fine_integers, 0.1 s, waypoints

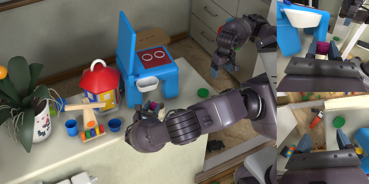R 463 116 1006, 0 0 -100, -9 100 0, 75. L 434 485 981, 60 -79 10, -79 -61 -1, 33. Camera -467 952 2064, 65 -29 -70, -44 -90 -4
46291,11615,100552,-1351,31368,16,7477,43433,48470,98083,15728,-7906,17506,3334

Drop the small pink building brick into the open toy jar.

46324,11588,100557,-1346,31366,14,7477,45812,44640,97056,14997,-6749,18809,2418
